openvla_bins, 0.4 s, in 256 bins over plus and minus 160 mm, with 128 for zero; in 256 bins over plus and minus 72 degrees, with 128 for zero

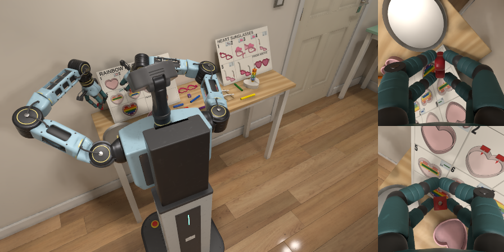R -324 -215 1272, -51 31 81, 51 -65 57, 0, tips 19 -8 127, 19 4 126, -19 14 130, -19 -17 131. L -446 -112 1202, 9 61 79, -93 -22 28, 8, tips 19 10 131, 19 -14 131, -19 -13 130, -19 11 130. Base. Camera 923, -4 -73 -68

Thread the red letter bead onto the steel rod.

126 129 127 128 128 128 0 128 128 128 128 128 128 128 128 128 128 128 128 126 129 128 128 128 128 0 128 128 128 128 128 128 128 128 128 128 128 128 129 126 128
